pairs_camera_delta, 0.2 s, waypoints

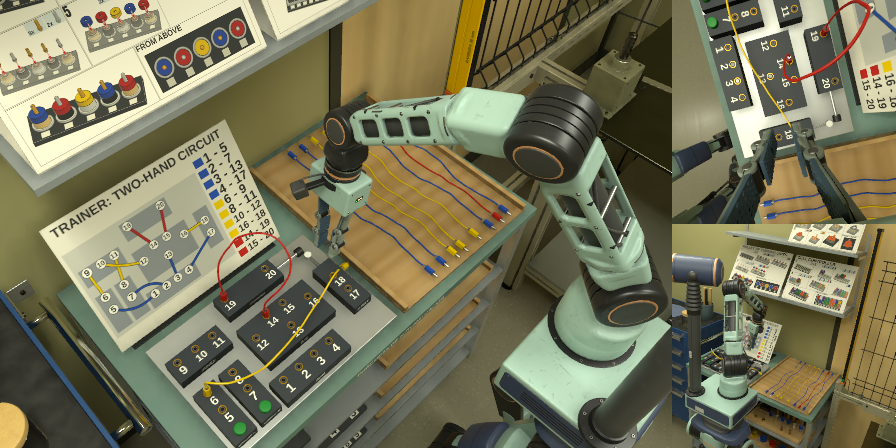R -15 34 1222, -14 68 72, -70 -58 42, 23. Base. Camera 1208, 1 -61 -80

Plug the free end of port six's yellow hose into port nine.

position x=+31 y=+0 z=+54 rotation rx=+4.7 ry=+4.3 rz=-3.2 | base forward=+0 left=+0 turn_left=+0.0
